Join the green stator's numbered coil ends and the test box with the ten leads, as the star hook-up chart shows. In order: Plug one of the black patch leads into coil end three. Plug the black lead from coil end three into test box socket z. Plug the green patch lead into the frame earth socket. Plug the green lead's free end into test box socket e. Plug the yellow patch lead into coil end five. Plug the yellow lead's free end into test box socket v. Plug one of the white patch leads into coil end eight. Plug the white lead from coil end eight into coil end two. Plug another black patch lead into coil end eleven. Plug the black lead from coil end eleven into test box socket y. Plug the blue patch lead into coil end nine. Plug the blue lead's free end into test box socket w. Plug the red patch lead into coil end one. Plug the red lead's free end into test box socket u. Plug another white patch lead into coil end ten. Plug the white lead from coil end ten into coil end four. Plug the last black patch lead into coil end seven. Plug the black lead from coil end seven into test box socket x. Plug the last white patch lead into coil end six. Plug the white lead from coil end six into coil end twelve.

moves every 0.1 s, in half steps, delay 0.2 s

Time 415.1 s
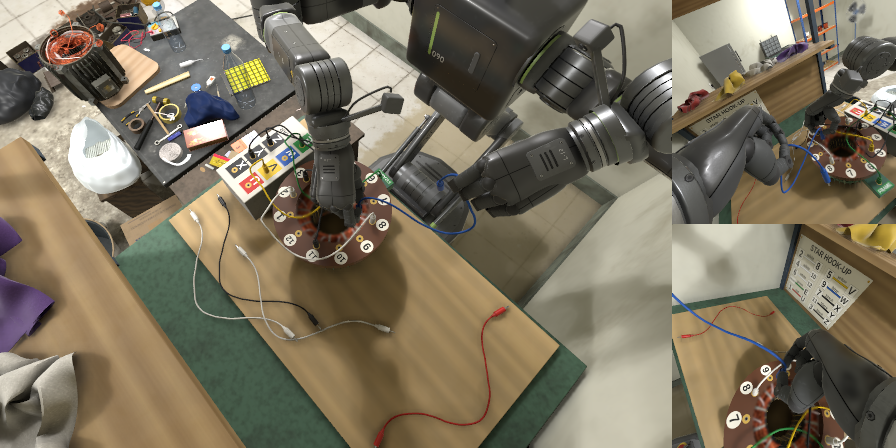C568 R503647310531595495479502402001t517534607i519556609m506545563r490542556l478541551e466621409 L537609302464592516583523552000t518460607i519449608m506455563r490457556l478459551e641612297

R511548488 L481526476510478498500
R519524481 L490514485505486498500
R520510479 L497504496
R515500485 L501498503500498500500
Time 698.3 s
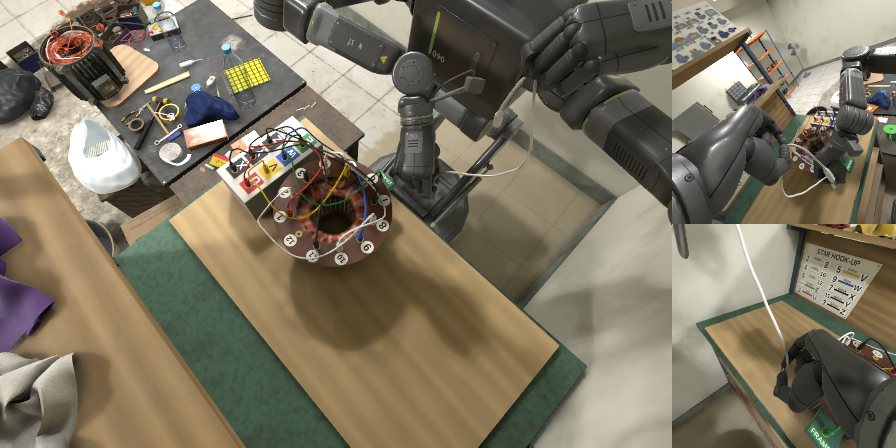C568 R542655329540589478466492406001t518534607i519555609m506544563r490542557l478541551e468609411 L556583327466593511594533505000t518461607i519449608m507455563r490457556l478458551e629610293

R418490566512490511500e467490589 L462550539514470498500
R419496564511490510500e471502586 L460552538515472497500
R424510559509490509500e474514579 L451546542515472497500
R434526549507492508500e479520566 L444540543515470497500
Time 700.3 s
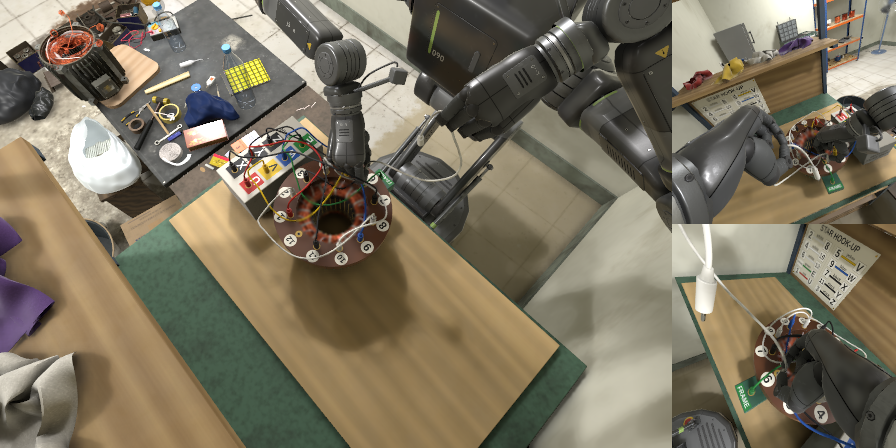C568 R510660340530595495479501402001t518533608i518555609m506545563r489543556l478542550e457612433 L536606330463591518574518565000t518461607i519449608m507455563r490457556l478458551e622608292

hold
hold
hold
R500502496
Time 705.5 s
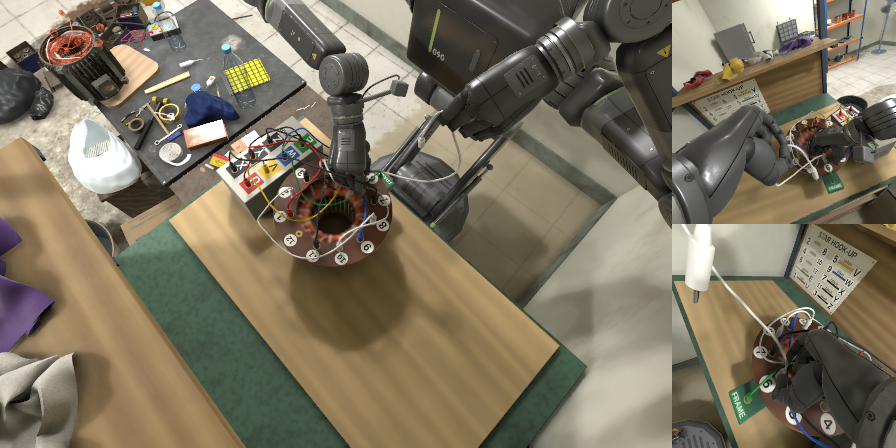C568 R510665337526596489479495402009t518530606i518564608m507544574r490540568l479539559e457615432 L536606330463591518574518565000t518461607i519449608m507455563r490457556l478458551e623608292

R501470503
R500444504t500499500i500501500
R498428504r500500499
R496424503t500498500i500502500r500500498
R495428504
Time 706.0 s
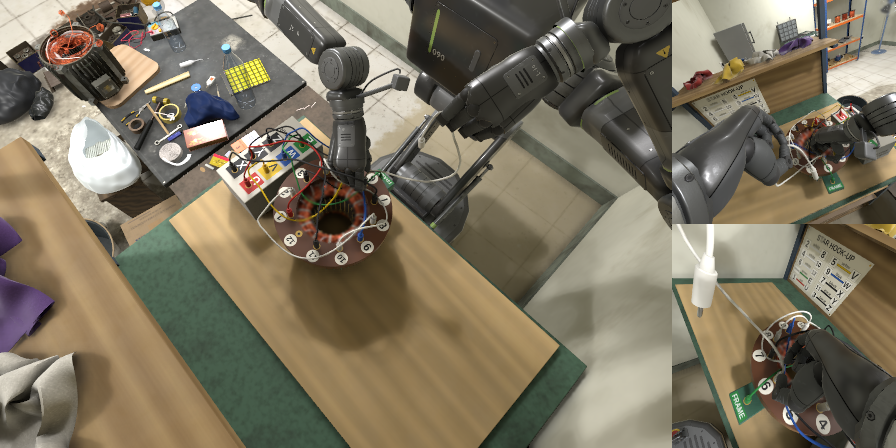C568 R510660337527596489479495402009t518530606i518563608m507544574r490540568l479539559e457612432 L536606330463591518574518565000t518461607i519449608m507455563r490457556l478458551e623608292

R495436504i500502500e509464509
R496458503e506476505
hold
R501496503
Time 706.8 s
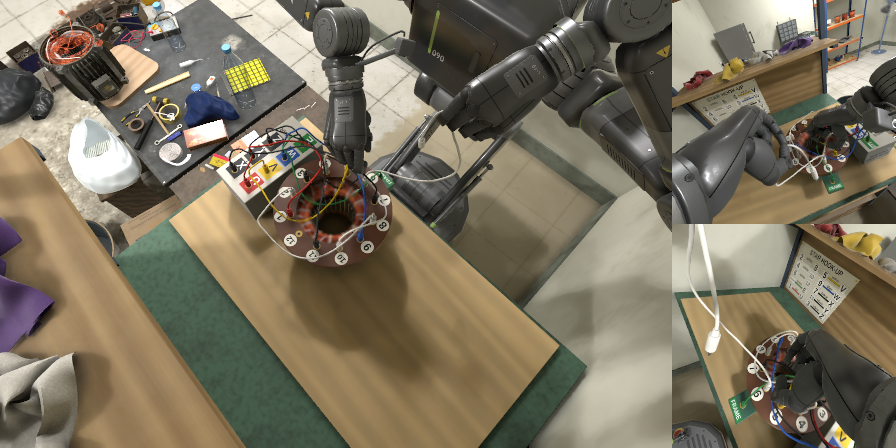C568 R509644338527596489479495402012t518528606i518566608m507544574r490540567l479539559e459604434 L536606330463591518574518565000t518461607i519449608m507455563r490457556l478458551e622608292

R501500503
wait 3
R475492500t499499500
R449486498t499498500i499501500 L496498500
R422482493 L475502491
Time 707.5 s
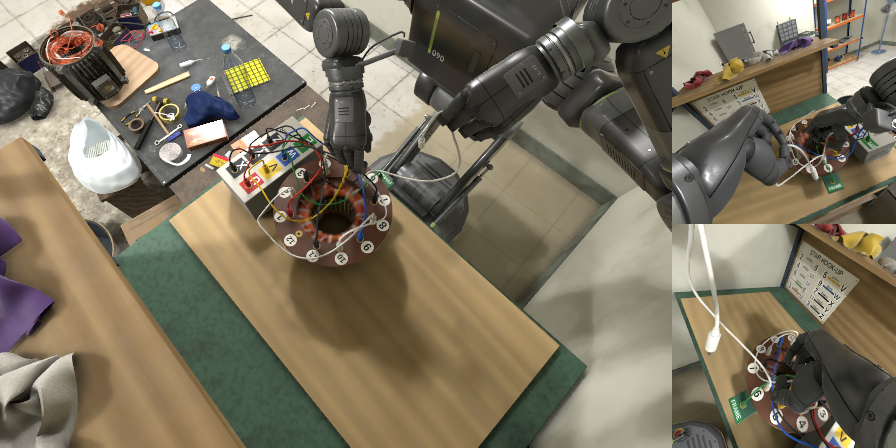C568 R509644338527596489479495402012t518528606i518566608m507544574r490540567l479539559e459605435 L536606330463591518574518565000t518461607i519449608m507455563r490457556l478458551e622608292

R411482489501498498500t500499500 L452506484
R403486478502494496500 L429508472
R402494471502492496500 L415510464
R404498463502490496500e501524473 L406512460500498500500e443500497
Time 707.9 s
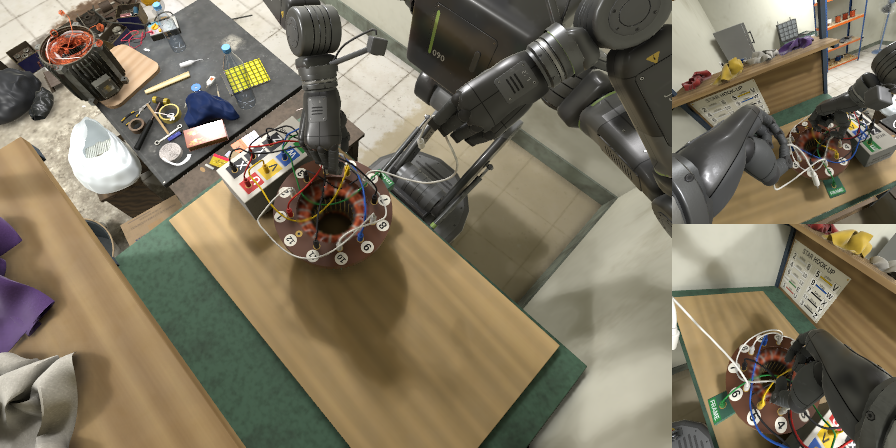C568 R495641336527596490479495402014t517527606i517567608m507544574r490540567l479539559e457607438 L532607328463591518574518565000t518461607i519449608m507455563r490457556l478458551e619609292

R407500462502488496500e505520460 L406512460
R409500462502488496500e510520451 L408510461
R413500463502488496500 L409510462
R425502470502490496500 L409512462
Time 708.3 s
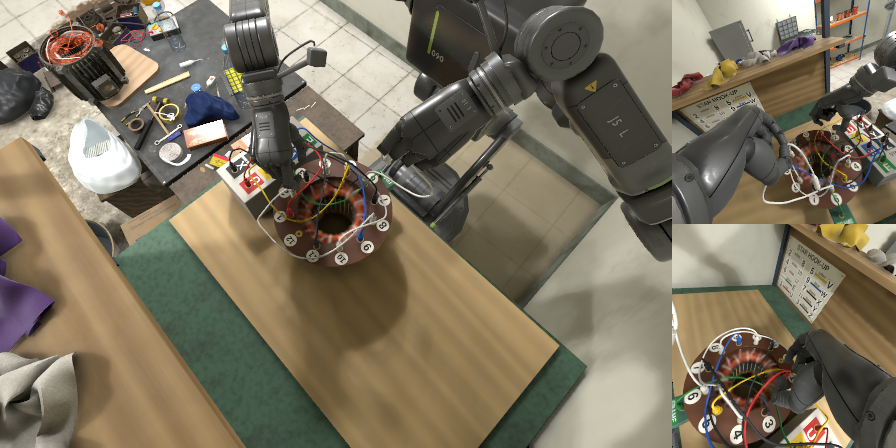C568 R476641329531595494486498401014t517527606i517567608m507544574r490540567l479539559e457613433 L514609320463591518574517565000t518461607i519449608m507455563r490457556l478458551e608609291

R442500477501494498500 L409510462
R468498488500496500500 L409510463
R489498499 L414508466
L427508471
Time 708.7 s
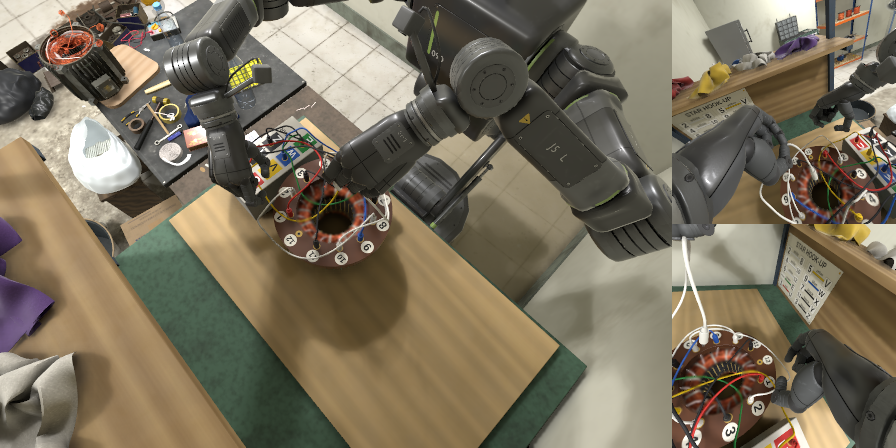C568 R461642322534594498493500400014t517527606i517567608m507544574r490540567l479539559e460616421 L495612311463591518574517565000t518461607i519449608m507455563r490457556l478458551e595610292

L444504477
L469500486
hold
L502498501
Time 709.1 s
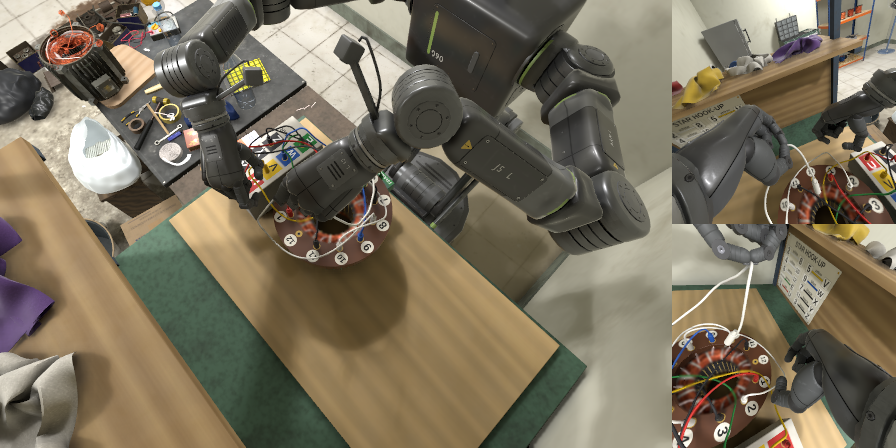C568 R459642322534594498494500400014t517527606i517567608m507544574r490540567l479539559e461616420 L479614305463591518574517565000t518461607i519449608m507455563r490457556l478458551e584612294

hold
hold
hold
hold
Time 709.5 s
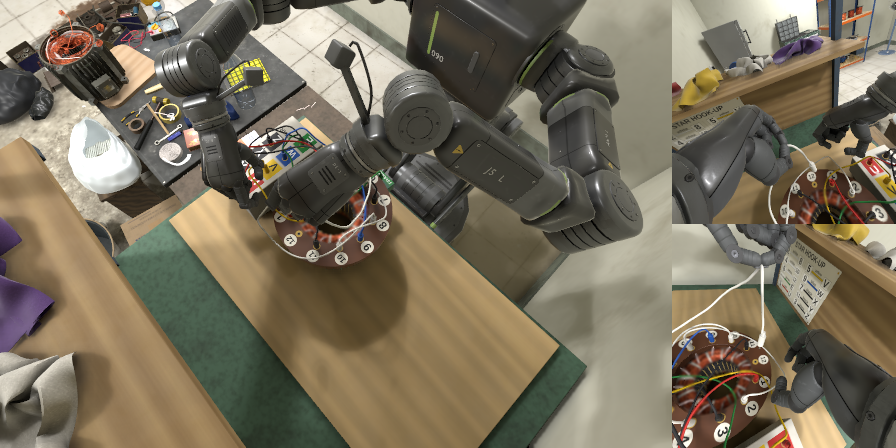C568 R459642322534594498494500400014t517527606i517567608m507544574r490540567l479539559e461616420 L478614304463591518574517565000t518461607i519449608m507455563r490457556l478458551e583612295

L502496501
hold
hold
hold
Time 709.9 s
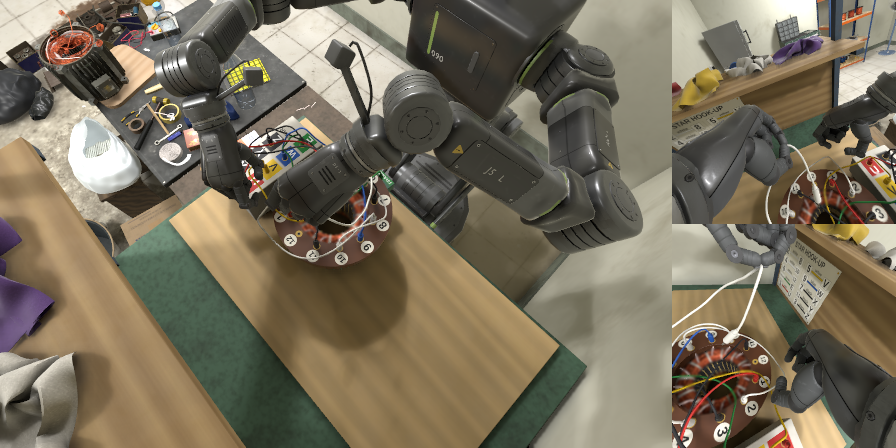C568 R459642322534594498494500400014t517527606i517567608m507544574r490540567l479539559e461616420 L478614304463591518574518565000t518461607i519449608m507455563r490457556l478458551e583612295

hold
hold
hold
hold
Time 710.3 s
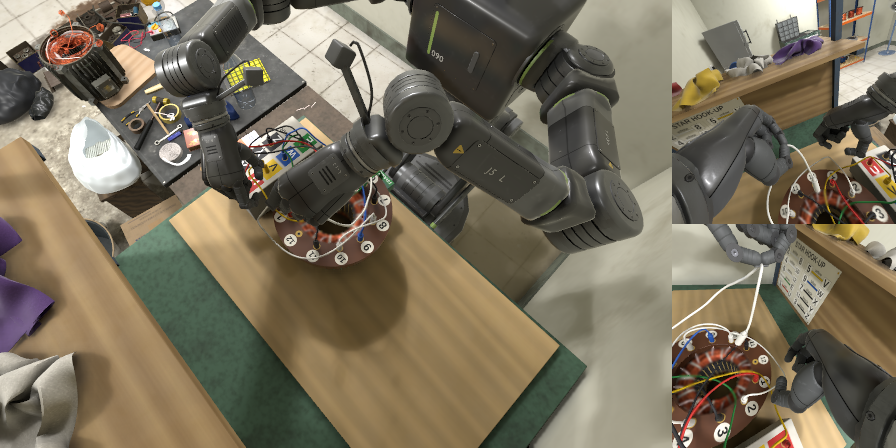C568 R459642322534594498494500400014t517527606i517567608m507544574r490540567l479539559e461616420 L478614304463591518574518565000t518461607i519449608m507455563r490457556l478458551e583612295

hold
hold
hold
hold
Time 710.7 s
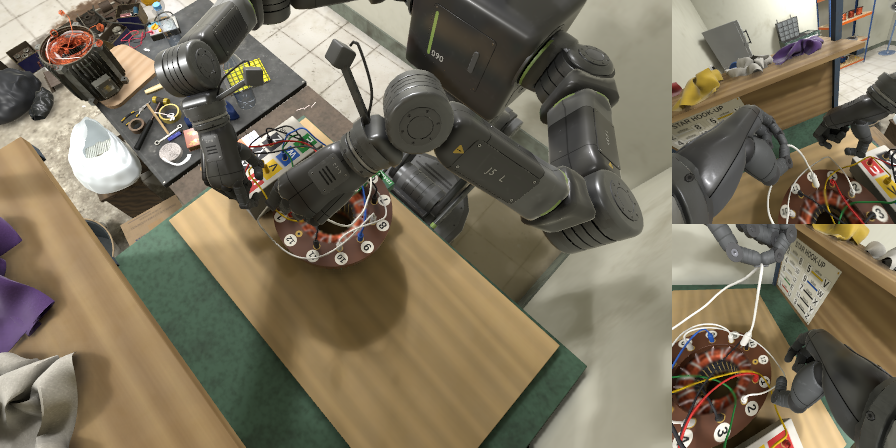C568 R459642322534594498494500400014t517527606i517567608m507544574r490540567l479539559e461616420 L478614304463591518574518565000t518461607i519449608m507455563r490457556l478458551e583612295

hold
hold
hold
hold
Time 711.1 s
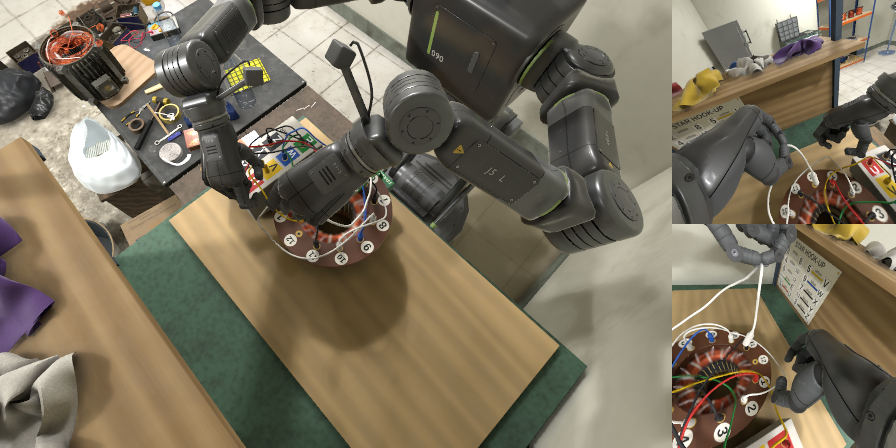C568 R459642322534594498494500400014t517527606i517567608m507544574r490540567l479539559e461616420 L478614304463591518574518565000t518461607i519449608m507455563r490457556l478458551e583612295

hold
R511496497508512497500
R521496491517524493500
R528496485523530491500
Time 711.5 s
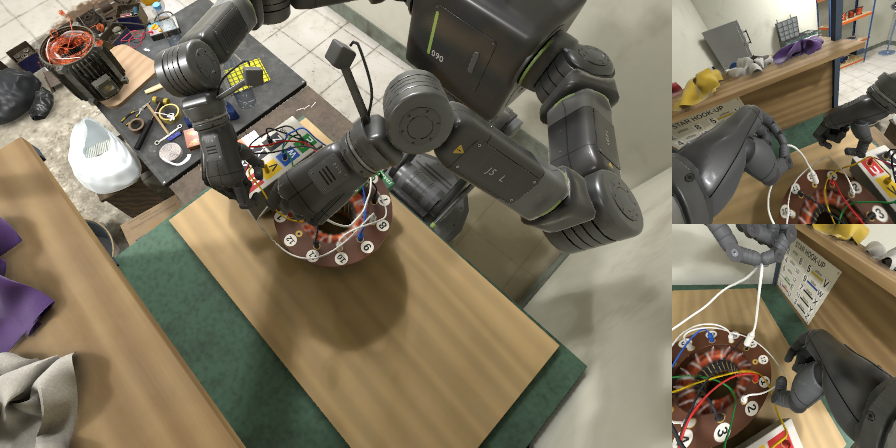C568 R459642322534594498494500400014t517527606i517567608m507544574r490540567l479539559e461616420 L478614304463591518574518565000t518461607i519449608m507455563r490457556l478458551e583612295

R529496484524530492500
R529496484524530492500
R531494484522530493500
R541494483516522495500e527476469
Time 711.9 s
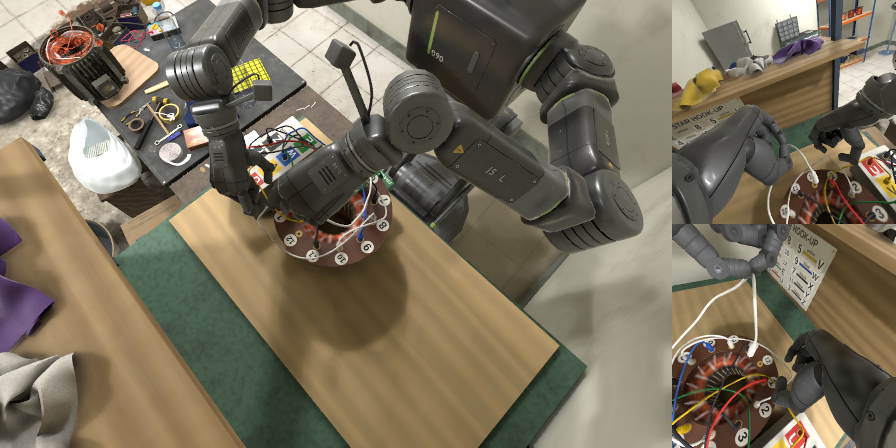C568 R464642319539592505476515404014t517527606i517567608m507544574r490540567l479539559e464612415 L478614304463591517574518565000t518461607i519449608m507455563r490457556l478458551e583612295

R550492479511514497500i500499499e527478469 Le501492503
R550492479t500501500i500499500
R540492485
R523496494
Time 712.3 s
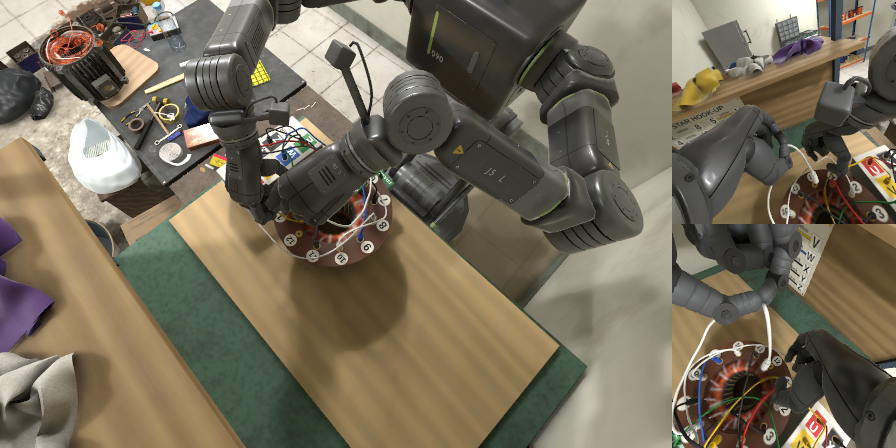C568 R472641315544590509462527412014t517527606i517567608m507544574r490540567l479539559e470607409 L478614304463591518574517565000t518461607i519449608m507455563r490457556l478458551e583611295

hold
R501498503
hold
hold
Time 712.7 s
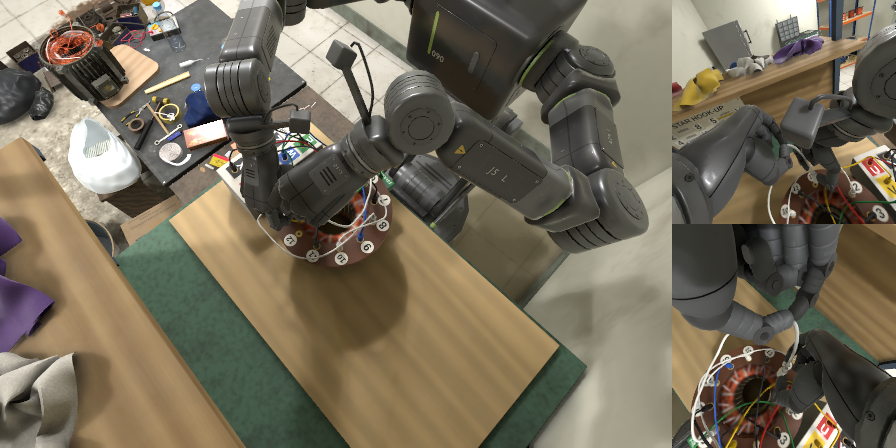C568 R477640312544589509462528412013t517527606i517566608m507544574r490540567l479539559e471606407 L478614304463591518573518565000t518461607i519449608m507455563r490457556l478458551e583611295

R497498501
R496498498
R496498498
hold
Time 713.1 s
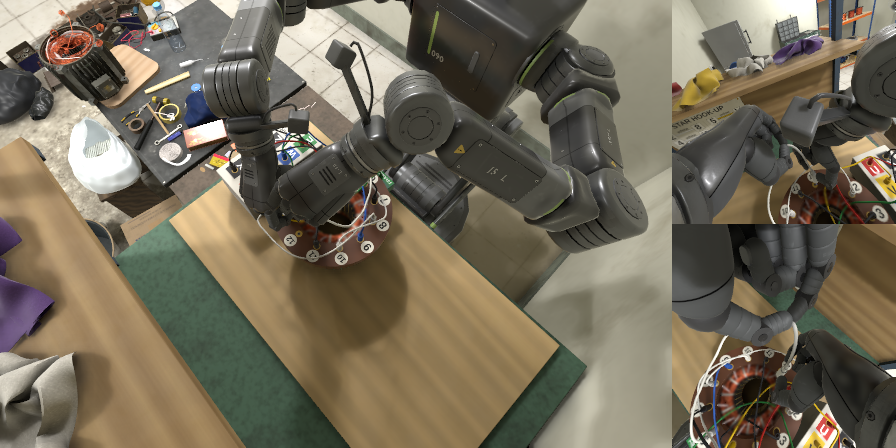C568 R477640312544589509462528412013t517527606i517566608m507544574r490540567l479539559e472606407 L478614304463591518574518565000t518461607i519449608m507455563r490457556l478458551e583611295

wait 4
R503496504
hold
hold
hold
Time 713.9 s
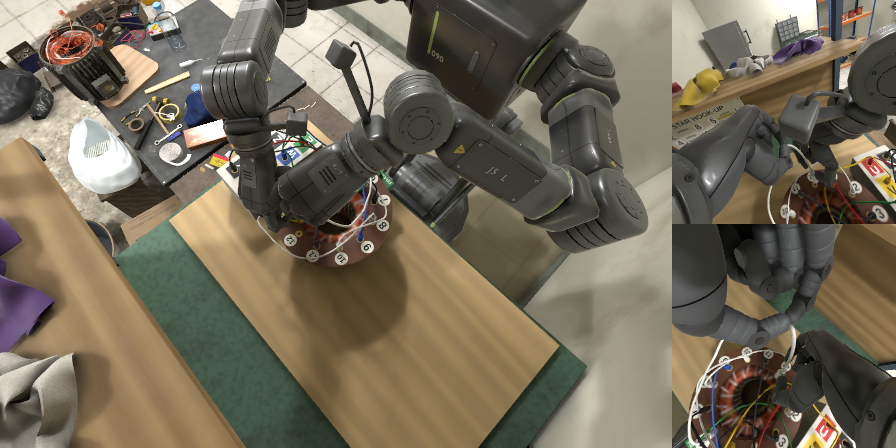C568 R476640312544589509462528412013t517527606i517566608m507544574r490540567l479539559e472606406 L478614304463591518574518565000t518461607i519449608m507455563r490457556l478458551e583611295

Rt500501500i500499500
R501500503t500502500i500497500
Rt501504500i501495500
Rt501504500i501495500
Rt500503500i501495500
Rt500502500i501495500
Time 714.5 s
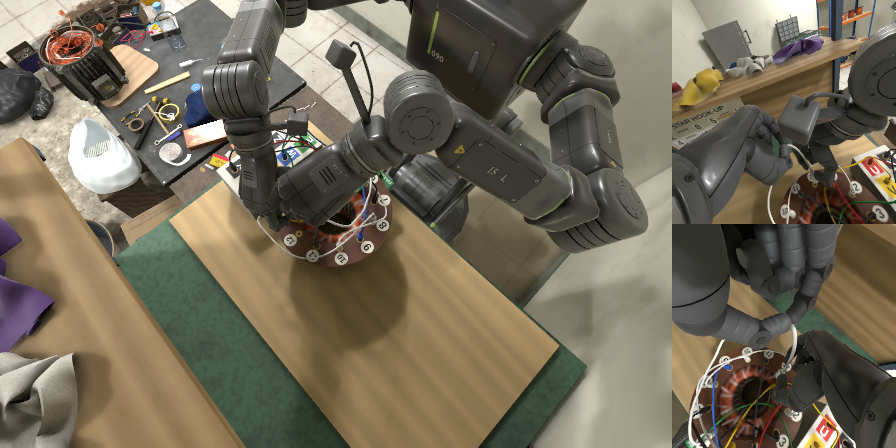C568 R477640312544589509462528412008t518530606i518563608m507544574r490540567l479539559e472606406 L478614304463591518574518565000t518461607i519449608m507455563r490457556l478458551e583611295

Rt499502500i500495500
Rt500503500i500495500
Rt500503500i500495500
Rt500501500i500499500
